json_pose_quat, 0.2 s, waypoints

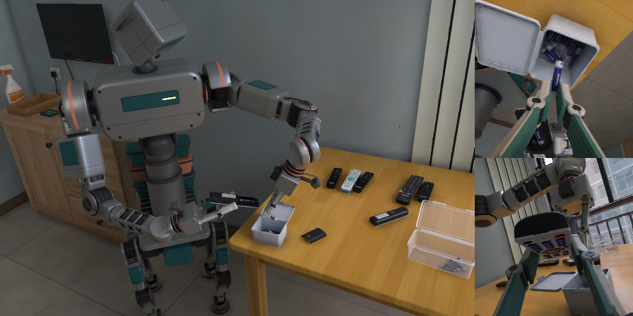R 534 197 136, 18 92 35, 98 -16 -8, 44. L 593 310 112, -25 -38 -89, 87 -50 -3, 9. Camera 1722 -11 923, -87 18 -46, 24 97 -8
{"right": {"position": [0.534, 0.197, 0.136], "rotation": [0.548, -0.456, -0.344, -0.612], "gripper": 0.044}, "left": {"position": [0.593, 0.310, 0.112], "rotation": [0.106, 0.839, 0.490, -0.211], "gripper": 0.009}}

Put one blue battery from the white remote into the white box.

{"right": {"gripper": 0.034}, "left": {"position": [0.594, 0.310, 0.084], "rotation": [0.106, 0.840, 0.488, -0.211], "gripper": 0.000}}
